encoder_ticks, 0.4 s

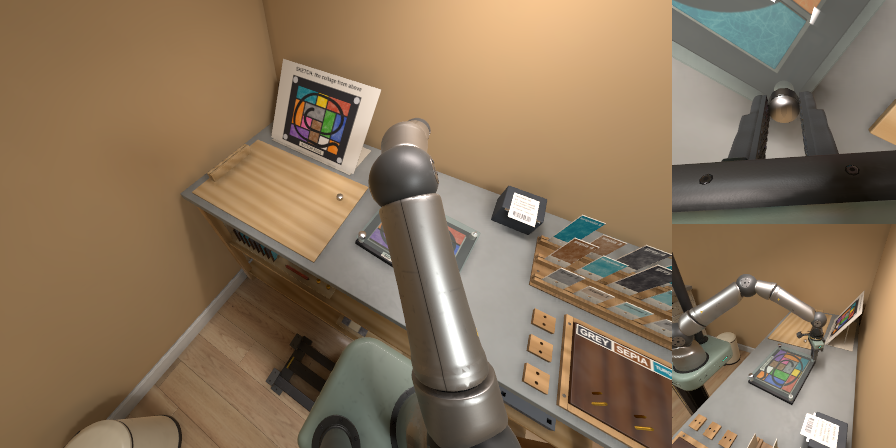R joints -50 57 -38 73 36 62 155, 598 313 57, 0 0 -100, -55 84 0, 24. Torso joints 509. Base. Camera -6 188 690, 49 30 -82, 53 -85 0
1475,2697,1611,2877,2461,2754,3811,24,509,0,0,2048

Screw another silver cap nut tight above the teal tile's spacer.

1538,2664,1734,2876,2343,2722,3297,39,509,0,0,2048
